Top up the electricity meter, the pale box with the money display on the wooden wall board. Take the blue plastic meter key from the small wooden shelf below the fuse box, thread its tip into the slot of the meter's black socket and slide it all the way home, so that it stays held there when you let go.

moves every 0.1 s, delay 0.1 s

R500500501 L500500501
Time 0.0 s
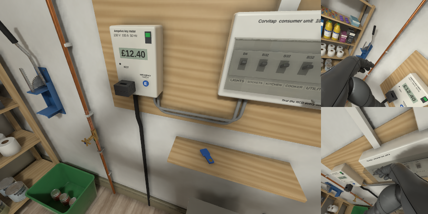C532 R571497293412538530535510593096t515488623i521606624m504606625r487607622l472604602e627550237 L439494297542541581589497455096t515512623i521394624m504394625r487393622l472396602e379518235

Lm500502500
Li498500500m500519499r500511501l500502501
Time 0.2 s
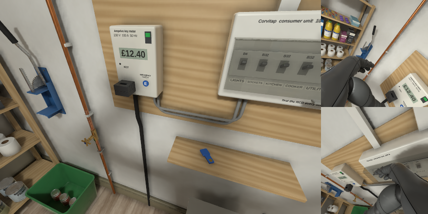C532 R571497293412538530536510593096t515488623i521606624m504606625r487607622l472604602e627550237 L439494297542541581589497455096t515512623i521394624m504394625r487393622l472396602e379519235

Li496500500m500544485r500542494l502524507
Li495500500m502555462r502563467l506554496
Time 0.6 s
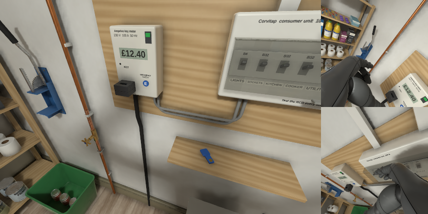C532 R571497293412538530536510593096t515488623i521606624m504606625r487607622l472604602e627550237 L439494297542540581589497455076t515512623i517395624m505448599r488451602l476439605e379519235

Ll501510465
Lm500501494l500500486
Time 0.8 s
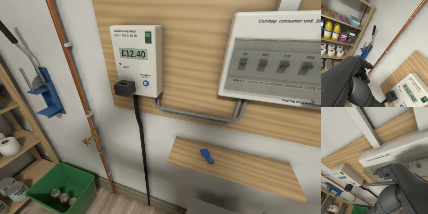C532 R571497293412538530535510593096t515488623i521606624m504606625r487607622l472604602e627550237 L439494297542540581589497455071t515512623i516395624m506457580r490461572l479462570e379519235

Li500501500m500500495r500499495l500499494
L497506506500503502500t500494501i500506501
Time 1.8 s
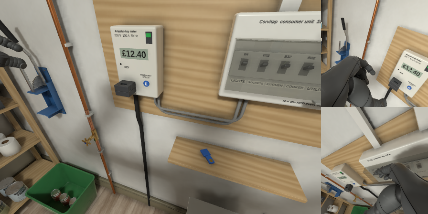C532 R571497293412538530536510593096t515488623i521606624m504606625r487607622l472604602e628550236 L435519314561556557557519420040t515492624i516417625m506457574r490460566l479461560e368553268

L512540532501522516500t500488499i500511499m500500499r500500499l500500499e528561548
L514542531502522517500t500502500i500496500m500500501r500500501l500500501e520555520
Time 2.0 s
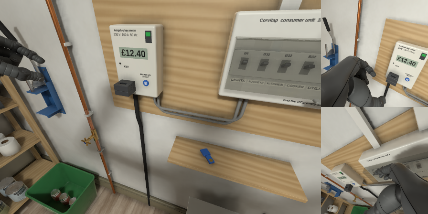C532 R571497293412538530536510593096t515488623i521606624m504606625r487607622l472604602e627550236 L437527320563561548541526413034t515488624i515421625m506456574r490460566l479461559e374566286

L517542529503521517500e511546501
L523543527503521517500e507537494
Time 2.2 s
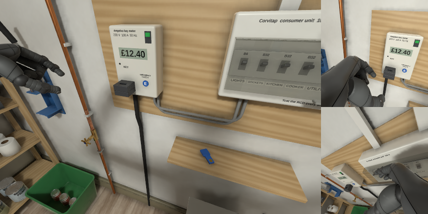C532 R571497293412538530536510593096t515488623i521606624m504606625r487607622l472604602e627550236 L440536326562568539524531408031t515485624i515422625m506457574r490460566l478461560e379578291

L528544527504521518500e508530496
L533543525505520518500r500500499
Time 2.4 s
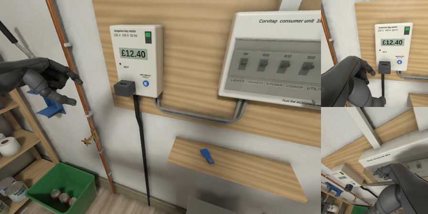C532 R571497293412538530535510593096t515488623i521606624m504606625r487607622l472604602e628550236 L445546331559575531506535406036t515488624i515418625m506457575r490460567l478461560e381586290

L538543524506518518500
L541542521506517518500
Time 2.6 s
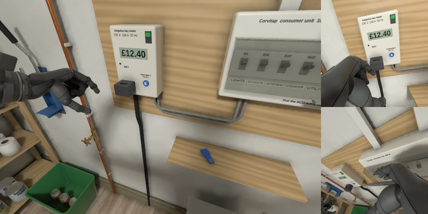C532 R571497293412538530536510593096t515488623i521606624m504606625r487607622l472604602e627550236 L451555336553581526489538408037t515489624i515418625m506456575r490460566l478461560e382591290

L543543518507516518500e507503507
L544541516507516517500e512504515
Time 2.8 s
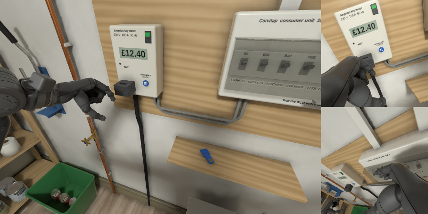C532 R571497293412538530536510593096t515488623i521606624m504606625r487607622l472604602e627550236 L459564340545586524473539412037t515489624i515418625m506456575r490460566l478461560e383592290

L546540514508515516500e518506520
L547539513508514516500e523509523
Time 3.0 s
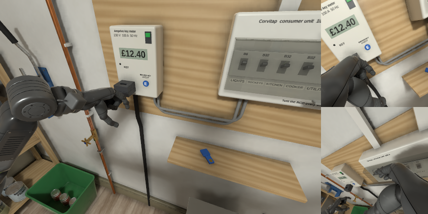C532 R571497293412538530536510593096t515488623i521606624m504606625r487607622l472604602e627550236 L466571343539589524462539416037t515489624i515418625m506456575r490460566l478461560e385593292

L547539511509513516500e531513525
L549539510509512516500
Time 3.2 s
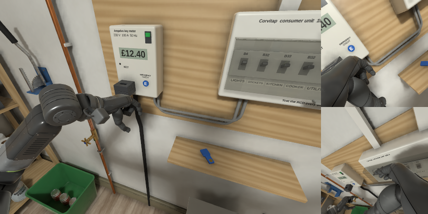C532 R571497293412538530536510593096t515488623i521606624m504606625r487607622l472604602e627550236 L477581346529592526446538425037t515489624i515418625m506456575r490460566l478461560e389595297

L550538509509512516500
L550536509509512516500
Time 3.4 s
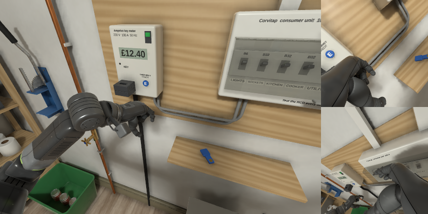C532 R571497293412538530536510593096t515488623i521606624m504606625r487607622l472604602e627550236 L484587348523593528438536430037t515489624i515418625m506456575r490460566l478461560e397598302

L550535508509511515500
L552535507510511515500
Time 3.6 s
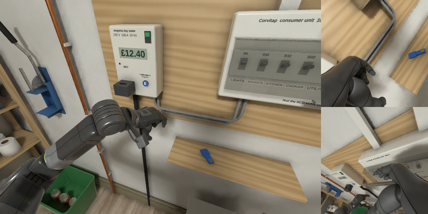C532 R571497293412538530536510593096t515488623i521606624m504606625r487607622l472604602e627550236 L496597350513593533427532440037t515489624i515418625m506456575r490460566l478461560e405602307

L552533507510511515500
L553532507510510515500
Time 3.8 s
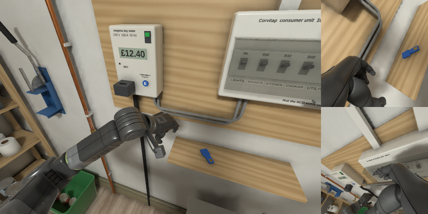C532 R571497293412538530536510593096t515488623i521606624m504606625r487607622l472604602e627550236 L507604352506592539419527448037t515489624i515418625m506456575r490460566l478461560e414605310

L554531507510510515500
L555529506510510515500
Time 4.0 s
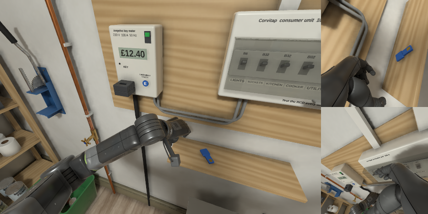C532 R571497293412538530536510593096t515488623i521606624m504606625r487607622l472604602e627550236 L517611353499589545413521456037t515489624i515418625m506456575r490460566l478461560e424607313

L554528506510510515500
L550526505509509514500
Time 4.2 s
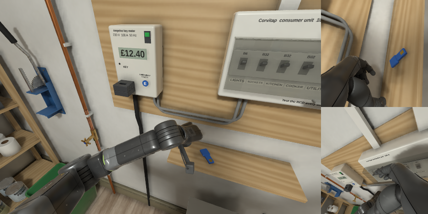C532 R571497293412538530536510593096t515488623i521606624m504606625r487607622l472604602e627550236 L528617355493586551408514463037t515489624i515418625m506456575r490460566l478461560e434607315

L544523505508508512500
L535518504507506509500
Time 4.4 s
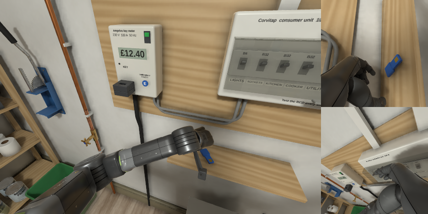C532 R571497293412538530536510593096t515488623i521606624m504606625r487607622l472604602e627550236 L538623356488582556405507470037t515489624i515418625m506456575r490460566l478461560e444607316

L526513503506504507500
L515506502504503504500
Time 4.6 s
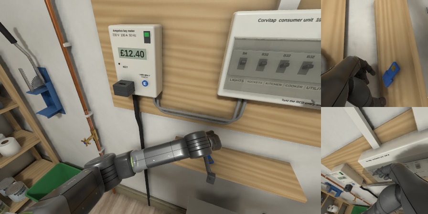C532 R571497293412537530536510593096t515488623i521606624m504606625r487607622l472604602e626550236 L545627357485578560403502474037t515489624i515418625m506456575r490460566l478461560e452607316

L506502501
hold
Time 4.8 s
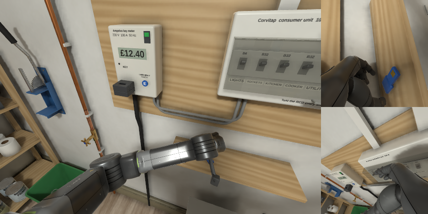C532 R571497293412538530536510593096t515488623i521606624m504606625r487607622l472604602e626550236 L548628357484576562403500476037t515489624i515418625m506456575r490460566l478461560e456606316

hold
hold
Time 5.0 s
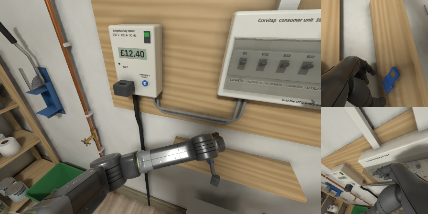C532 R571497293412538530536510593096t515488623i521606624m504606625r487607622l472604602e627550236 L548628357485576563403500476037t515489624i515418625m506456575r490460566l478461560e456606316

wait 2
L499498500
L498497499
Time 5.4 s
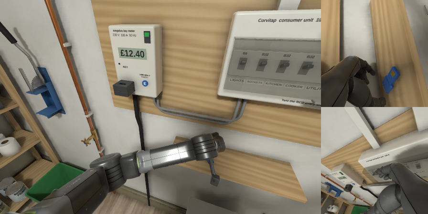C532 R571497293412538530535510593096t515488623i521606624m504606625r487607622l472604602e627550236 L548628357485577562403500476037t515489624i515418625m506456575r490460566l478461560e456606316

hold
hold
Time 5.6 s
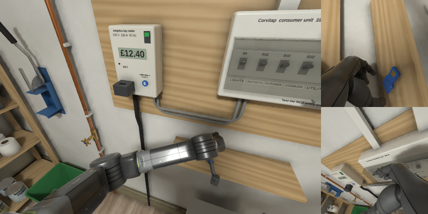C532 R571497293412538530535510593096t515488623i521606624m504606625r487607622l472604602e627550236 L548628357485577562403500476037t515489624i515418625m506456575r490460566l478461560e456606316

hold
L498500501l500500499
L498502502t500488499i500512499m500500498r500500499
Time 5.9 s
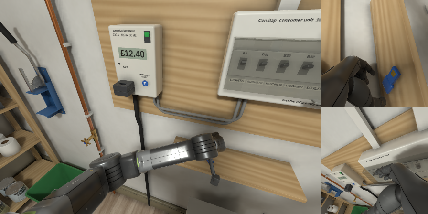C532 R571497293412538530535510593096t515488623i521606624m504606625r487607622l472604602e627550236 L548628357485577562403500476037t515489624i515418625m506456575r490460566l478461560e456606316

L497504502t500498500i500502500m500500499r500500501
L497504502t500492499i500508499r500499500l501500500
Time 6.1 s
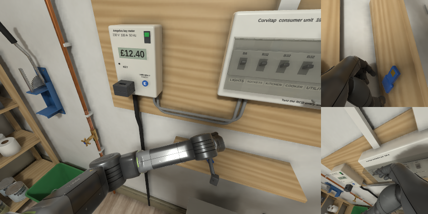C532 R571497293412538530536510593096t515488623i521606624m504606625r487607622l472604602e627550236 L548628358485577562403500476028t515483624i515424625m506456574r490460565l478461559e456606316

L497504501t500502500i500497500m500500501r500500501
L498505501
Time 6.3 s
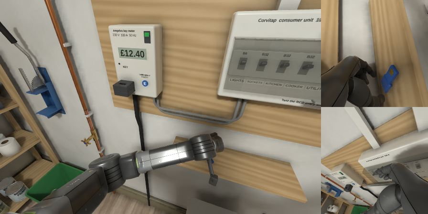C532 R571497293412538530536510593096t515488623i521606624m504606625r487607622l472604602e627550236 L547629358485577562403500476028t515483624i515424625m506457573r490460566l478461559e455607316

L498505501
L499505501
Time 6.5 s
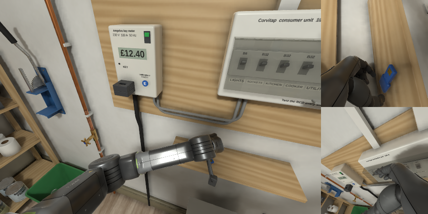C532 R571497293412538530535510593096t515488623i521606624m504606625r487607622l472604602e627550236 L547631359485577562403500476029t515484624i515423625m506457574r490460566l479461560e455607315

L499504500
L499505499
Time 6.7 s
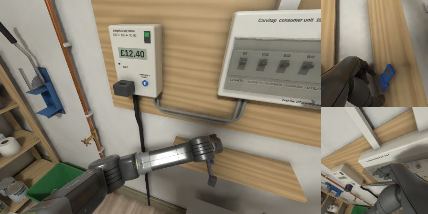C532 R571497293412538530535510593096t515488623i521606624m504606625r487607622l472604602e627550236 L547632359485577562403500476030t515484624i515422625m506456574r490460566l479461560e455608315

L499505499
L498505500
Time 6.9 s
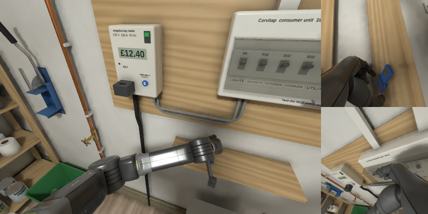C532 R571497293412538530535510593096t515488623i521606624m504606625r487607622l472604602e627550236 L547633359485577562403500476030t515484624i515422625m506456574r490460566l479461560e455608315

L499504500
L499504499
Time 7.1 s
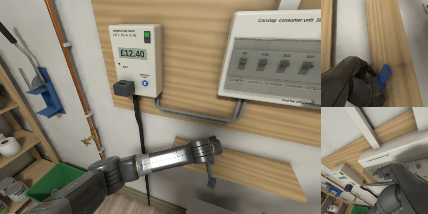C532 R571497293412538530536510593096t515488623i521606624m504606625r487607622l472604602e627550236 L547634359485577562403500476030t515484624i515422625m506456574r490460566l479461560e454609315

L499503499
L499499500
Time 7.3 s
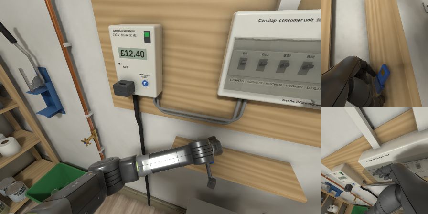C532 R571497293412538530536510593096t515488623i521606624m504606625r487607622l472604602e627550236 L547635359485576563403500476030t514485624i515422625m506456574r490460566l479461560e455609314

L498498500
Li500500501
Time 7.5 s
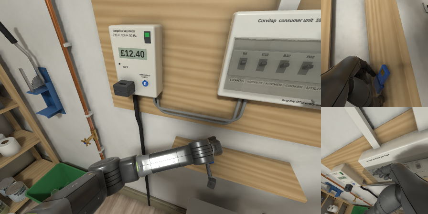C532 R571497293412538530535510593096t515488623i521606624m504606625r487607622l472604602e627550236 L547635359485577562403500476030t515485624i515422625m506456574r490460566l479461560e455609315

hold
L499499499
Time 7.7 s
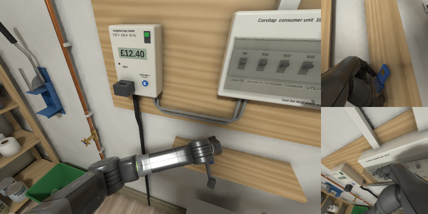C532 R571497293412538530536510593096t515488623i521606624m504606625r487607622l472604602e627550236 L547635359485577562403500476031t515485624i515422626m506456574r490460566l479461560e454609314

hold
Lt500496500i500505499
L499499499t500495500i500506499
Li500506500
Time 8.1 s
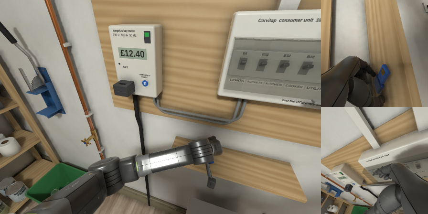C532 R571497293412538530535510593096t515488623i521606624m504606625r487607622l472604602e627550236 L547635359485577562403500476030t515484624i515423626m506456574r490460566l479461560e454609314

Lt500496500i500504500
Lt500496500i500504500
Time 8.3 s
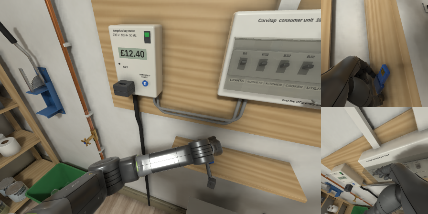C532 R571497293412538530535510593096t515488623i521606624m504606625r487607622l472604602e627550236 L547635359485577562403500476024t515481624i515427625m506457574r490460566l479461560e454609314

Li500505500
Lt500496500i500505500
Lt500499500i500502500
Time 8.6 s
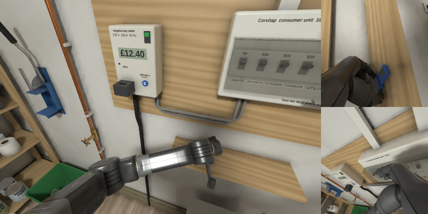C532 R571497293412538530535510593096t515488623i521606624m504606625r487607622l472604602e627550236 L547635359485577562403500476021t515479624i515430626m506457574r490460566l479461560e454609314

Lt501494499i501505499m500500499r500500498l500500499
Lt501491498i501508498m500500497r500500497l500500497
L499498500t501495499i501505499r500500497
L499494500t500497499m500500497r500500497l500500497
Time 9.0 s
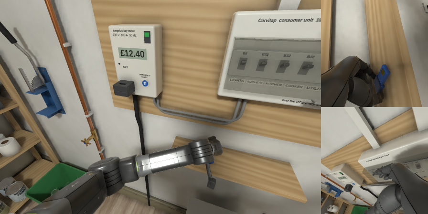C532 R571497293412538530536510593096t515488623i521606624m504606625r487607622l472604602e627550236 L547635359485577562403500476019t515477624i515430626m506457573r490460565l479461558e454609314

L499489499i500504499m500500497r500500497
L498483497m500500497l500499498
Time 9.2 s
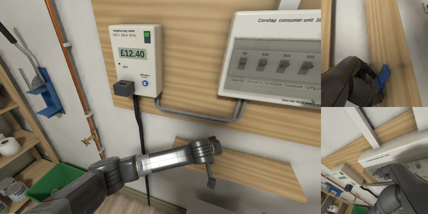C532 R571497293412538530535510593096t515488623i521606624m504606625r487607622l472604602e627550236 L547634359485577562403500476019t515478624i516430626m506456571r490460563l479461556e454609315

L497481495t500496500m500500497r500499498
L497481494
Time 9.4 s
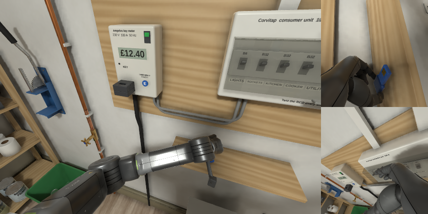C532 R571497293412538530535510593096t515488623i521606624m504606625r487607622l472604602e627550236 L547632359485577562403500476020t515478624i515431625m506456569r490460561l479460555e455608315

L497485494t501494499i501504499
L497492496
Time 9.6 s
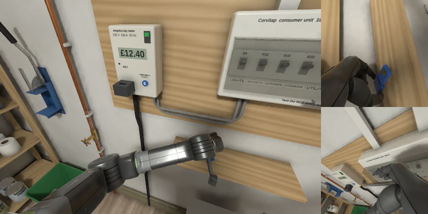C532 R571497293412538529535510593096t515488623i521606624m504606625r487607622l472604602e627550236 L547628358485577562403500476020t515478624i515431625m506456568r490460560l478460555e455607316

L498497498
hold
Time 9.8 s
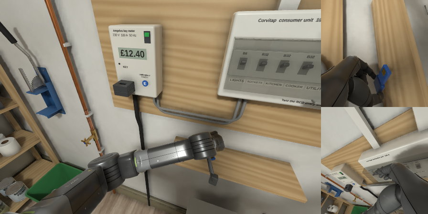C532 R571497293412538530535510593096t515488623i521606624m504606625r487607622l472604602e627550236 L546626357485577563403500476019t515477624i515430625m506456567r490459560l478460554e454606316

hold
L490492499505503499500t499496499i500506499r500499499
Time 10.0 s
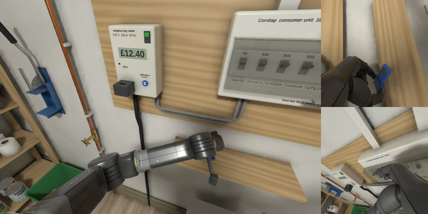C532 R571497293412538530536510593096t515488623i521606624m504606625r487607622l472604602e627550236 L546626356485577562403500476019t515477624i515430625m506456567r490459560l478460554e454606316

L480483499511506498500t499496500
L468474499517509497500t500496500i500505500
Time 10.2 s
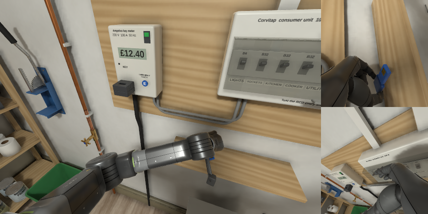C532 R571497293412537530535510593096t515488623i521606624m504606625r487607622l472604602e626550236 L544624356487574566402502479019t515478624i515430625m506456567r490459560l478460554e453606316

L461468499521511497500m500500501r500500501
L458464499524512496500
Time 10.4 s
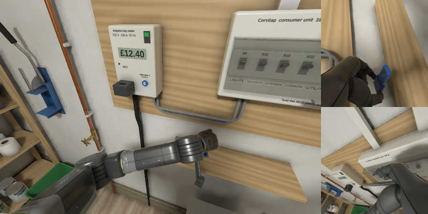C532 R571497293412537529535510593096t515488623i521606624m504606625r487607622l472604602e626550236 L538618357493565576401506486019t514478624i515430626m506457567r490458559l478460554e444606317

L458463498524512496500
L459462498524511497500t501495499i501506498
